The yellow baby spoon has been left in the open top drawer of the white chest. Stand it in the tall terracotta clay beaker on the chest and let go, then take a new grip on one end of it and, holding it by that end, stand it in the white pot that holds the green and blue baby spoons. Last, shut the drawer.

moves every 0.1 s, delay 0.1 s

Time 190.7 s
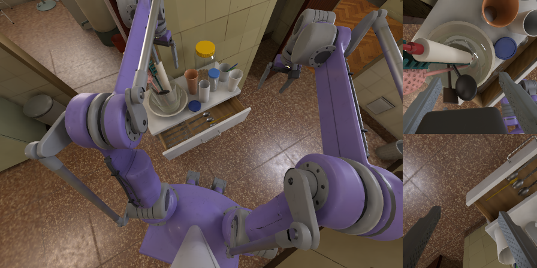C568 R573622354500600500404500527080e548554253 L461620386500600500596500473080e459556282

hold
R500501501500498500500
R499503503500494500493
R497507506501489500500
R497509508501485500488
R497510509501483500500
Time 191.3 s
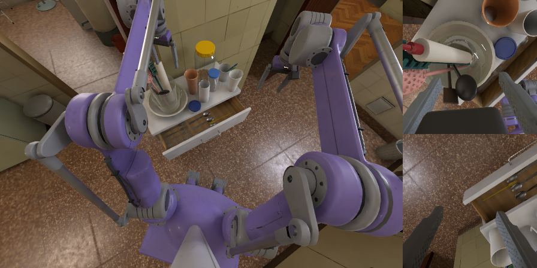C568 R572625356500600501401500515068e548555254 L461620386500600500596500473080e459556282

R496511510501482500496
R496511510501482500500
R496511509501482500495
R496511510501481500500
R496511510501481500495
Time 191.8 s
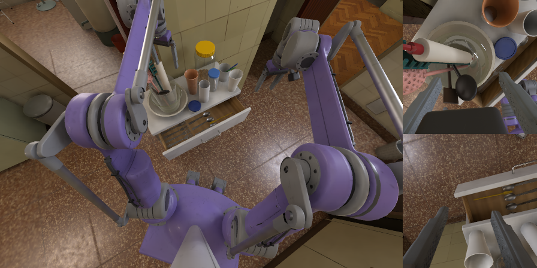C568 R570631361499600502402500480059e549556258 L461620386500600500596500473080e459556282

R496511510501482500500
R496511510502482500496
R496511509502482500500
R496511509501482500495
R496511510501481499500
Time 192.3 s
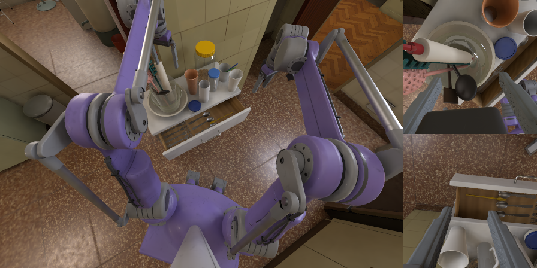C568 R568637366498600505415501447045e549558262 L461620386500600500596500473080e459556282

R496512510501481499495
R496512509501482500500
R496513509501482500497
R496515509501481500500
R495518509501481500497
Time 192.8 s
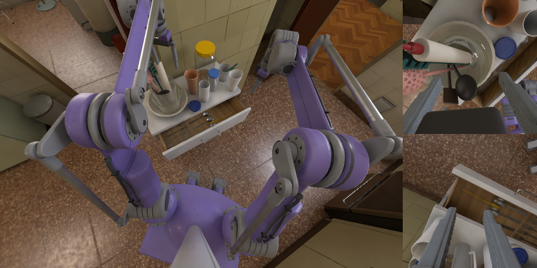C568 R565644372497600506440503420037e550561267 L461620386500600500596500473080e459556282

R495521509501482500500
R495525509501482500500
R495528509501482500500
R494532508501482500497
R493535507501482500500
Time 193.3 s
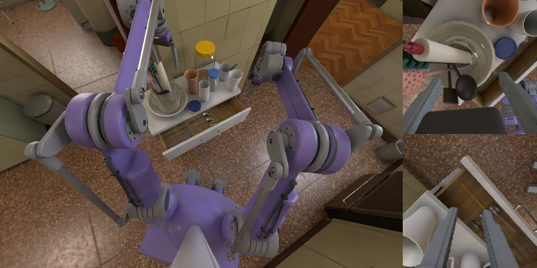C568 R563658377495600506472504404031e550566273 L461620386500600500596500473080e459556282

R493538507501481500500
R493539508501481500500
R493540508501482500497
R493540507501482500500
R493540507501482500500
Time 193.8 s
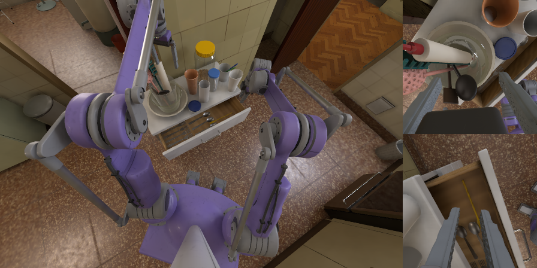C568 R559679381493600506507506400028e550574283 L461620386500600500596500473080e459556282

R493540507501482500500
R494540507501481500500
R494542507501483500500
R493545506501486500497
R494546505501490500497
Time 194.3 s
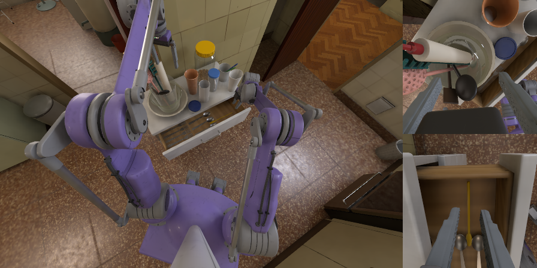C568 R555703385491600505540508409028e551587293 L461620386500600500596500473080e459556282

R495544504501495500497
R496539502
R497532501
R498525502
R498520501
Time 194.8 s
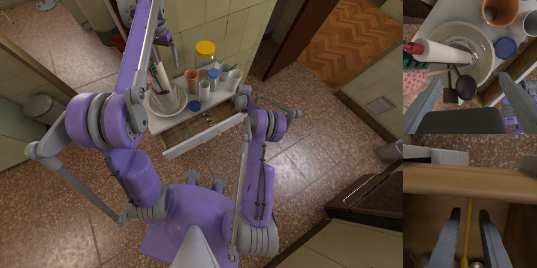C568 R553724386491599505546509412025e550602301 L461620386500600500596500473080e459556282

R499513501
R500505500
hold
hold
hold
R500501500
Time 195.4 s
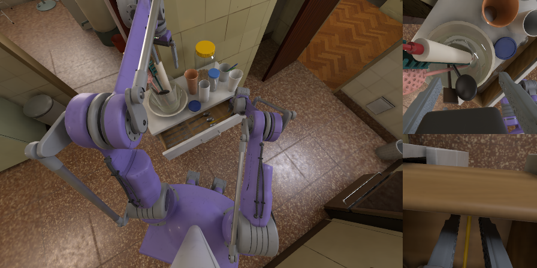C568 R552729386491599506546509412025e550606303 L461620386500600500596500473080e459556282

R500503500
R500505500
R500505500500499500500
R500505500
R500504500
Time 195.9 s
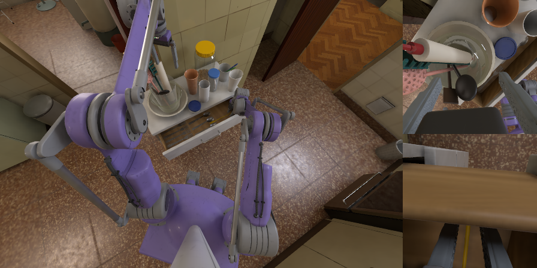C568 R552731386491599505547509412025e550608303 L461620386500600500596500473080e459556282

R500503500
R500503500
R500504500
R500500500
hold
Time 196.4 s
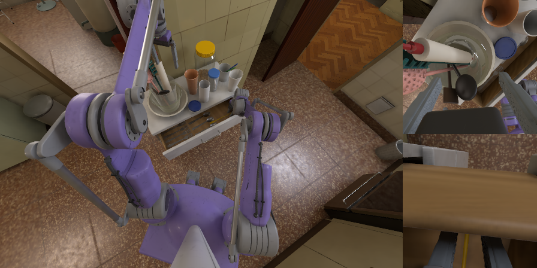C568 R552732387491599505547509412025e551609304 L461620386500600500596500473080e459556283

hold
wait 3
R500500500500500500475
hold
R500501500
hold
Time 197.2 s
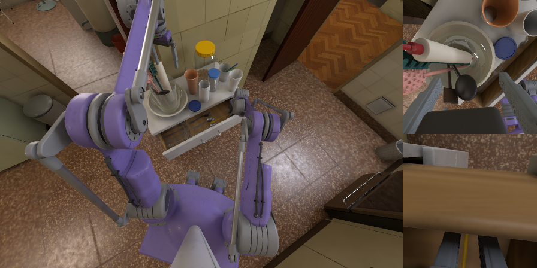C568 R552732386491599505547509412011e550608304 L461620386500600500596500473080e459556282

hold
hold
R501491500 L498500493500503500500
R502479499 L496500485500507500500
R503466498 L493500476500511500500
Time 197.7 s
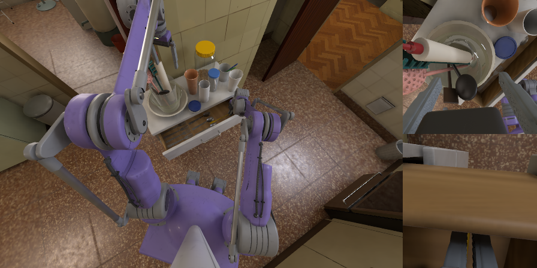C568 R552730386491599505547509412005e550607303 L461620385500600500596500471080e459556281

R504457497 L492499470500514500500
R504451497 L492500470500514500500
R504450497 L493500474500513500500
R503450498501499499500 L494500480500510500500
R502449498503497498500 L496500487500506500500
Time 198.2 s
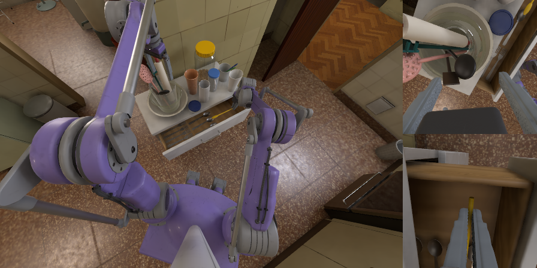C568 R554707385491599505547509412005e551591296 L457620371500600501586500449080e459551267

R500449499507495497500 L498500493
R498450500509494495500
R496450500511493494500
R496449500512491493500
R496449500513491493500
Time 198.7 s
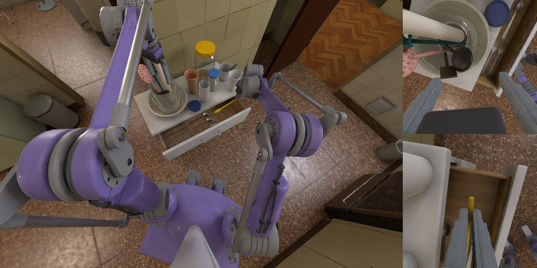C568 R554678385497598518556516419005e548572281 L456620367500600501583500445080e459550263

R495449500513491493500
R495449500513491493500
R494449500513491493500
R492450501513491493500
R491452503513491493500
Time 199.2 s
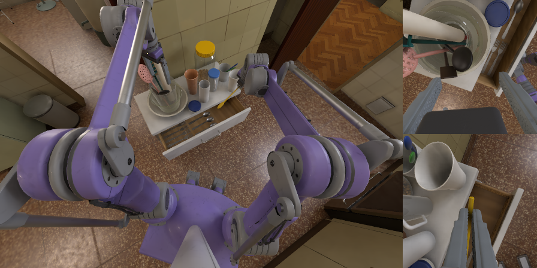C568 R551649384505591542572525435005e545558261 L456620367500600500583500445080e459550263

R487456505513491493500
R483461507513491492500
R479465509514491492500
R476469510514490493500
R472473511513490493500
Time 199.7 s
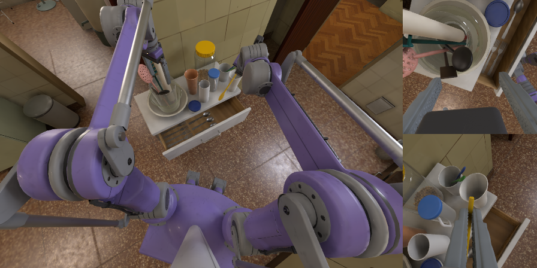C568 R543626388509577564586527456005e544552247 L456620367500600500583500445080e459550263

R469476513513491493500
R466481516514491493500
R464485517514490493500
R461488518513490493500
R459490518513491493500
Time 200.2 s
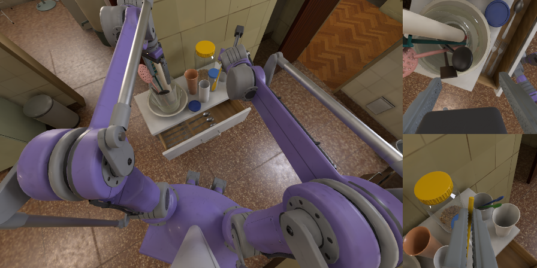C568 R525613395504557582595523479005e542551245 L456620367500600501583500445080e459550263

R457492519513491493500
R456492520513490493500
R456492519513490493500
R457493518513491493500
R462494516512492494500
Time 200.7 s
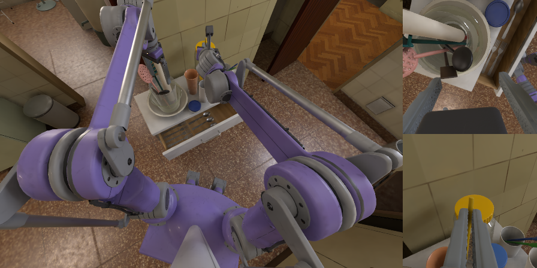C568 R502608406495535594599511501005e538554254 L456620367500600501583500445080e459550263

R468495514510492495500
R476496510507494496500
R484497506505497497500
R492498503
R498500501501499499500
